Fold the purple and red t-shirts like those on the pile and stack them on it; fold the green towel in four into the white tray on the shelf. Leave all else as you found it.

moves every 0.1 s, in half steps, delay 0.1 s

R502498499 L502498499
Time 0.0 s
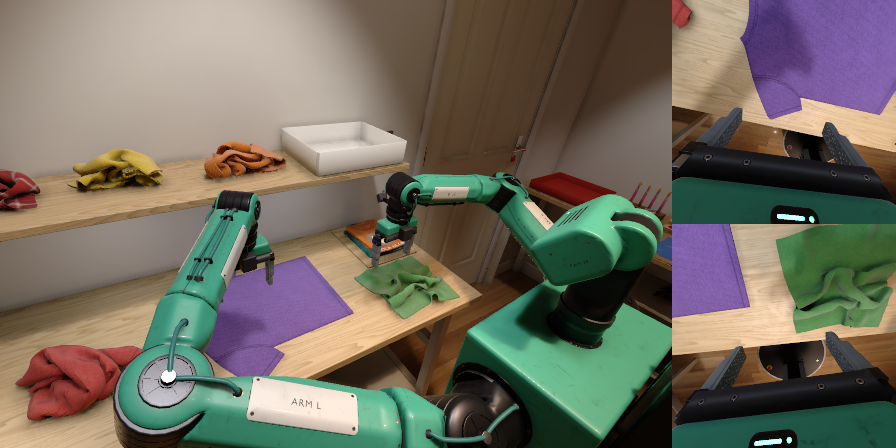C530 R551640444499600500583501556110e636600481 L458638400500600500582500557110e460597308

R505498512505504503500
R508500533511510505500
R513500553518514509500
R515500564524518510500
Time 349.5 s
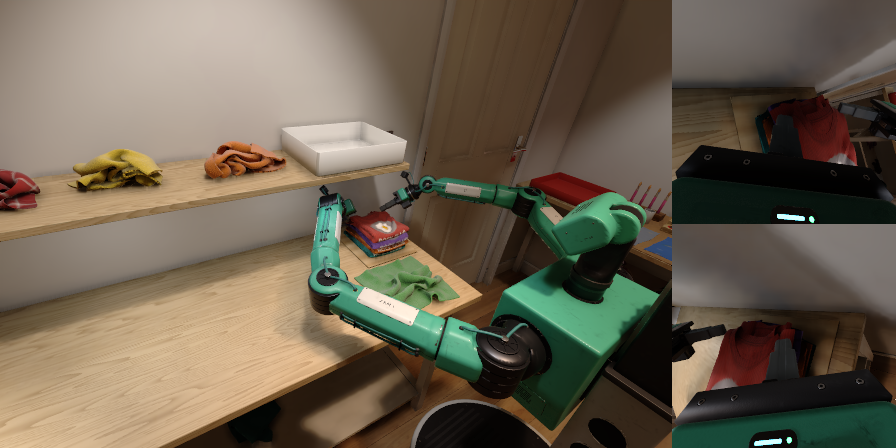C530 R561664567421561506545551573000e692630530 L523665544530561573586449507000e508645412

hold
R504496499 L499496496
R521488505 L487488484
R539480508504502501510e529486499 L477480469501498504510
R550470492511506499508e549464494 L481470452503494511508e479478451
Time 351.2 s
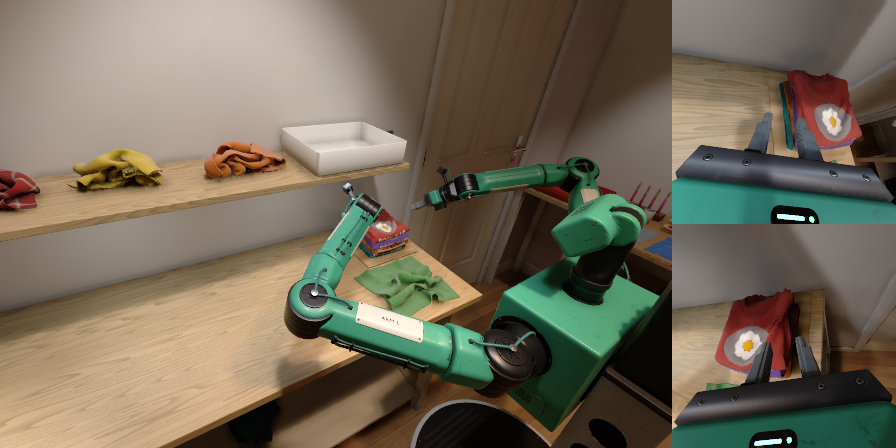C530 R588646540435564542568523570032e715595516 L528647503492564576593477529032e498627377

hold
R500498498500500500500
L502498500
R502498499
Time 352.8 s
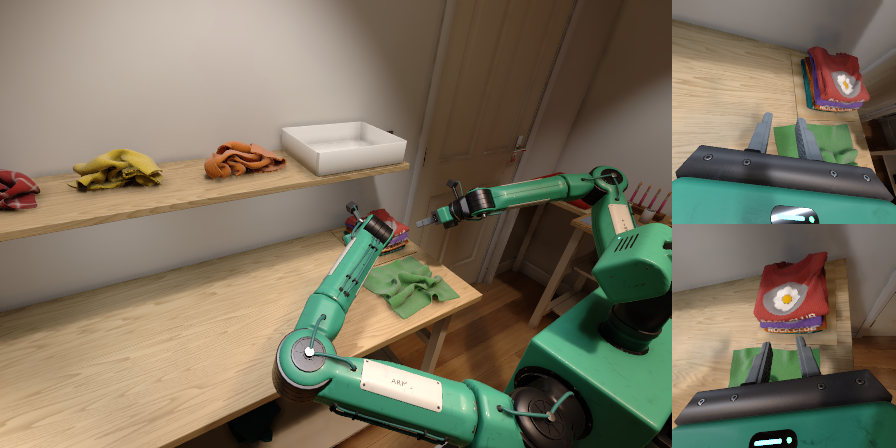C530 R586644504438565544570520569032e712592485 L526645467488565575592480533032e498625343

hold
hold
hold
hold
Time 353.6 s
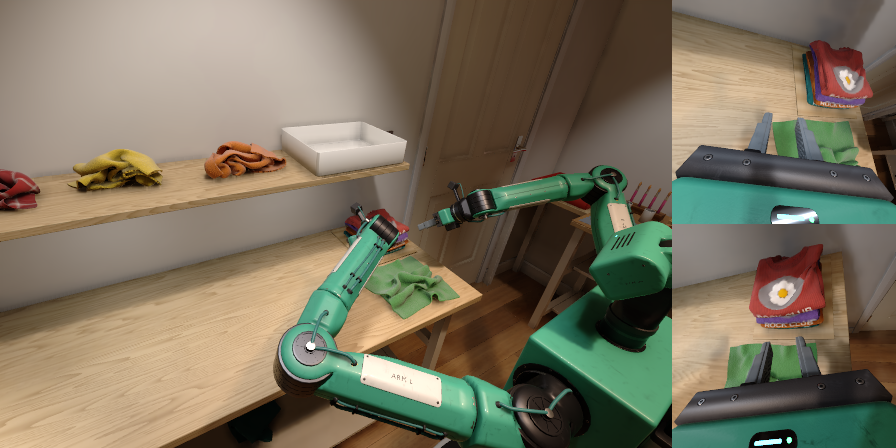C530 R588646502442568544572519567032e712591484 L531647466486568572591481536032e499624344

R543540437490512481500e486478488 L569540458477488500500e511478536
R541540436490512481500e481476487 L569542458477488500500e514476541
R542542434490512481500e476480488 L565544455477488500500e514480543
R542544434490512481500e473486491 L563546454480488499500e514486543
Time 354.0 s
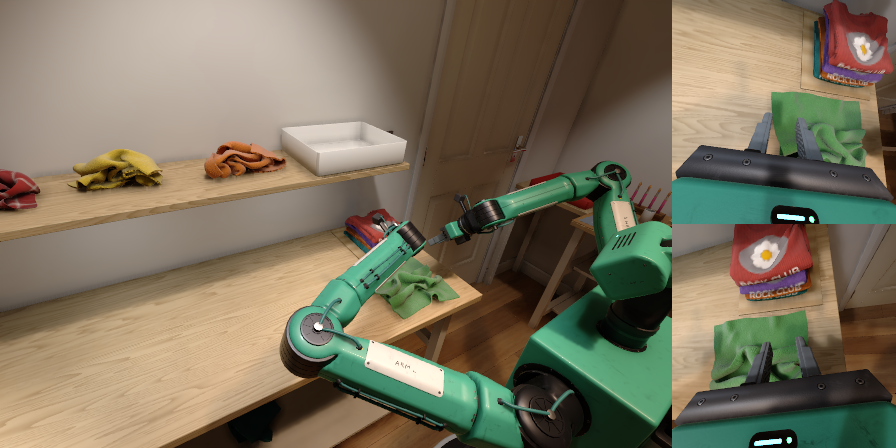C530 R597654489455578544579513559032e710587482 L545655458480578559588488546032e501620351

R540546434490510481500e471488493 L561546454480492499500
R536548433490508483500e468490496 L561548454482494499500
R534550432491506485500e464492497 L557550453482494499500
R531550434491506485500e459496498 L553550454482496499500
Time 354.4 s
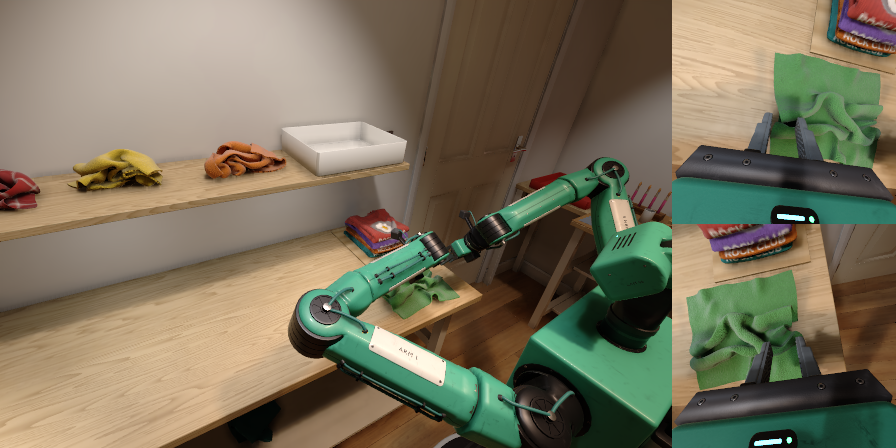C530 R605666473470586541585505552032e703583480 L559666447476586545584495554032e504617362

R527546441491506485500e457498497 L546546458484496498500
R521538452492504490500 L537538466488496499500
R512522470497502495500 L521522481
R505508487499500498500
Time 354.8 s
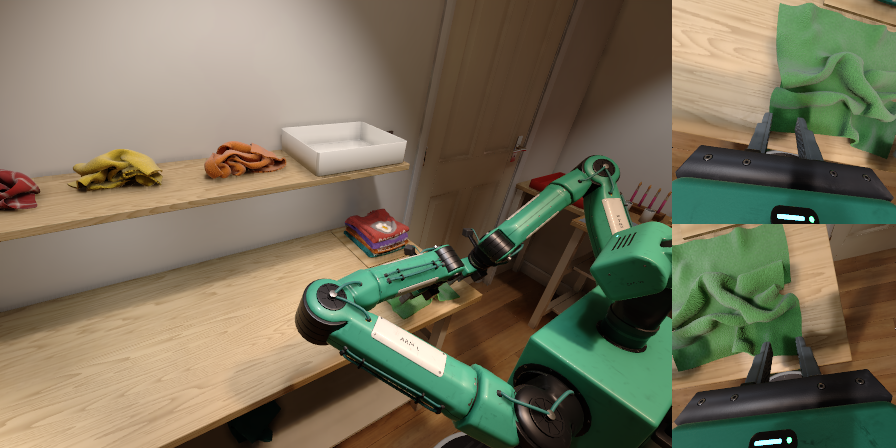C530 R610674463478590537587501549032e697583479 L567675440476590536583500556032e506618367

hold
L500498498
hold
hold
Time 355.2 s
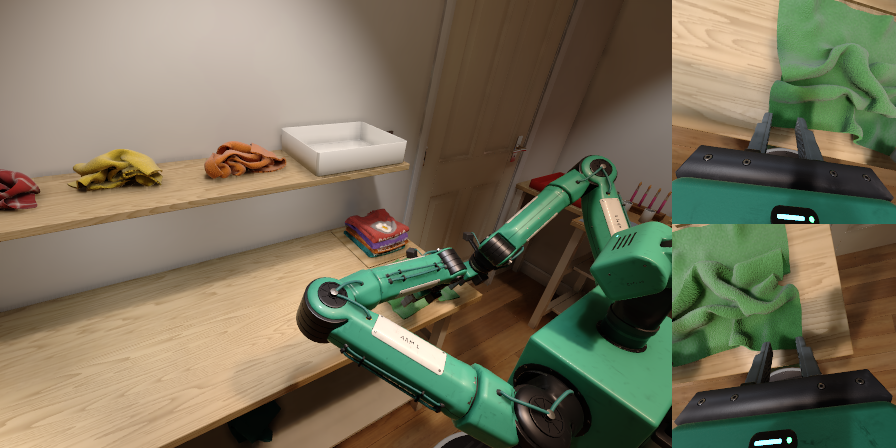C530 R611675462479591537587500549032e695583479 L568676439476590535583500556032e506618368

R500498500
L500500500
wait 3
R500510500 L502508499
R500520502500502500500 L502518500
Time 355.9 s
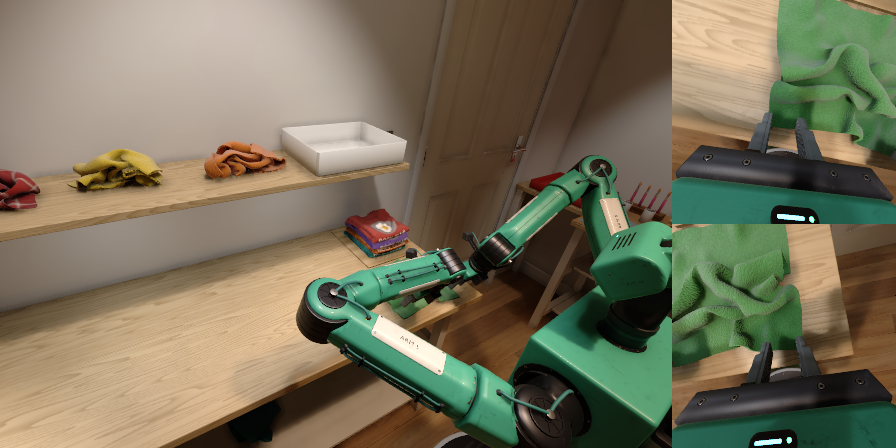C530 R610675462479591536587500549032e695583479 L568676439476590535583500556032e506618368

R499524504 L500524502
R499524504500502500500 L500524502498500500503
R500524502 L501524502
R500522502 L501524502
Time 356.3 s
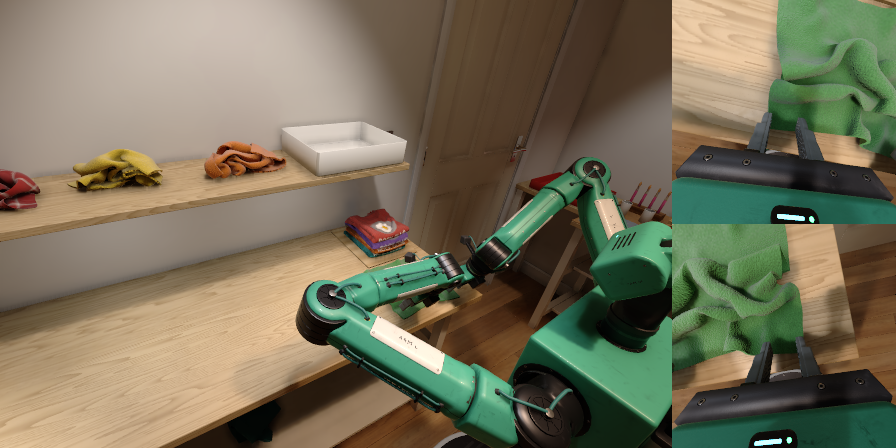C530 R610680463480591537588500548032e693585481 L568681440476591535582500557035e506621369

R500518500 L500520500
R502516499500502500500e487504501 L500514498
R502514499 L502512499
R500512498 L502512499
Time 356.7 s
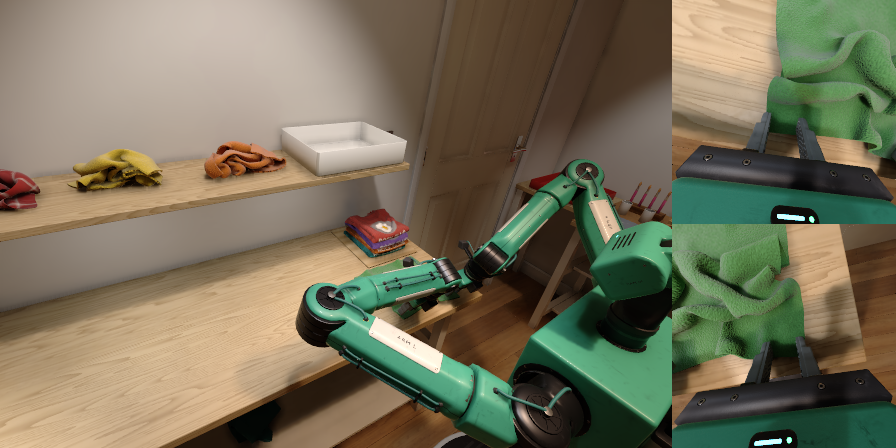C530 R610685463480591537588500548032e690587482 L568685440476591534583501556035e506623370

R500512498 L502512500
R502510500 L500512500
R502506500 L500508498500500500497
hold
